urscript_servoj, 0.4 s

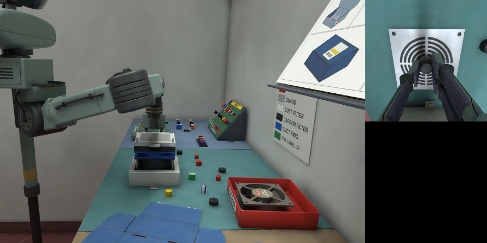R joints 39 106 -83 127 -73 85 -2, 556 171 27, 0 0 -100, 100 1 0, 20. Torso joints 567. Base. Camera 592 -880 366, 7 98 -21, 100 -6 3
servoj([0.6786, 1.8584, -1.4518, 2.2234, -1.2682, 1.4862, -0.0293])
rq_move(213)
set_torso([0.567])
set_base([0.000, 0.000, 0.0000])

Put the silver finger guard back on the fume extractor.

servoj([0.6842, 1.8790, -1.4081, 2.2085, -1.2257, 1.5114, -0.0389])
rq_move(234)
set_base([0.000, 0.000, -0.0001])
